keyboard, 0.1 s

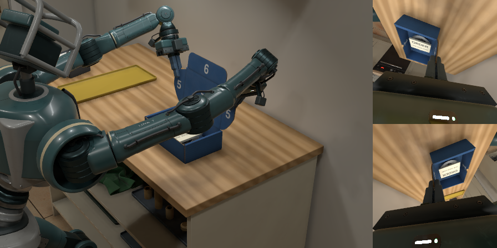R 144 789 1499, -37 86 35, -82 -13 -55, 2. L -30 788 1738, 23 85 -47, 78 13 61, 2. Base. Camera 964, 0 50 87, 100 0 0

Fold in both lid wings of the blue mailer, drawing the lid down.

R> a2 s1 k1 e4 l1 x2 L> a2 s2 q4 x2
